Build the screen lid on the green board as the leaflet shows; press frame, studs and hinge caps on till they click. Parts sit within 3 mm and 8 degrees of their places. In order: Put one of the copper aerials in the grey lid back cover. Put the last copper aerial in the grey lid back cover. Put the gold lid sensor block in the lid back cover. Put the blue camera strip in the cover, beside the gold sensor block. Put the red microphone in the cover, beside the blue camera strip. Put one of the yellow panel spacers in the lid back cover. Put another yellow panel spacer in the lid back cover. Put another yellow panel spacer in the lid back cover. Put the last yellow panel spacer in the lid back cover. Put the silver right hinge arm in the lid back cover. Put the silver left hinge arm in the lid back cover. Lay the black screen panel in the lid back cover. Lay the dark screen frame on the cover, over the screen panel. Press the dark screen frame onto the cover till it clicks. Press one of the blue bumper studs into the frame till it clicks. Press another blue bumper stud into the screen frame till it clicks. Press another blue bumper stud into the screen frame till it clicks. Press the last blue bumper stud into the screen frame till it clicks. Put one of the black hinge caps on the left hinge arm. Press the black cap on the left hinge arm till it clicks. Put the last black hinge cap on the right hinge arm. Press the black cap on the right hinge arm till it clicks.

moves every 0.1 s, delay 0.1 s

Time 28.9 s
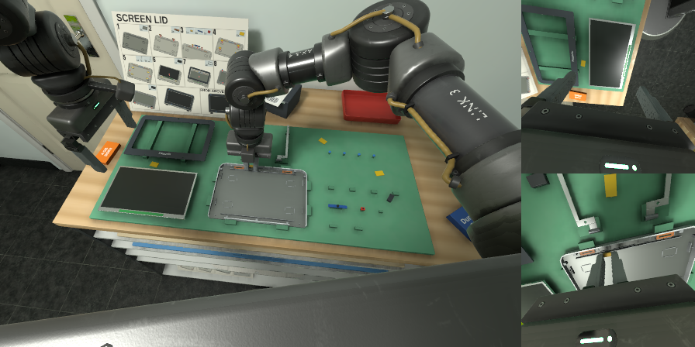C558 R492648349500600500599499489013e546552340 L424601332500600500477500403110e380507297 E493558

hold
R500500500
Re499498500
hold
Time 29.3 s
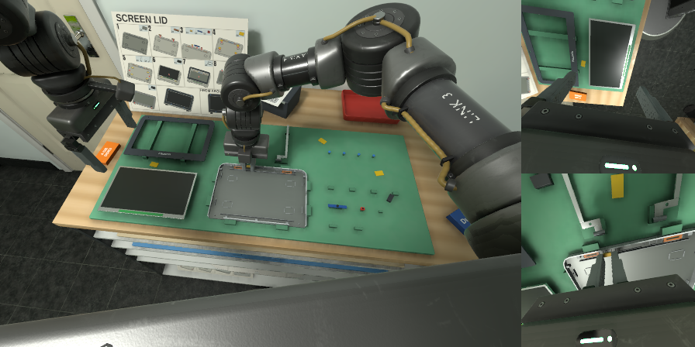C558 R491649350500600500599500489013e544553339 L424601332500600500477500403110e380507297 E493558

hold
R501501500
R501503499
R501505499
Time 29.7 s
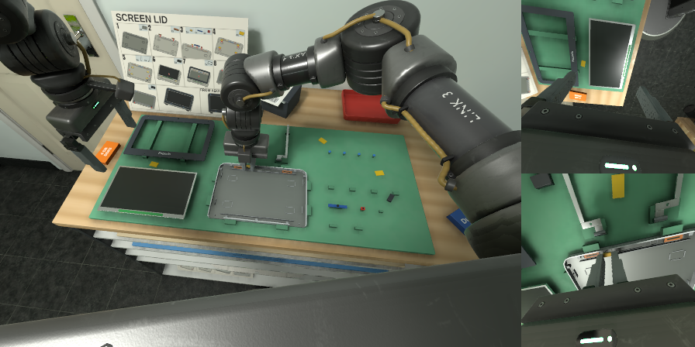C558 R491649350500600500599500489013e544553339 L424601332500600500477500403110e380507297 E493558

R500504500
hold
hold
hold
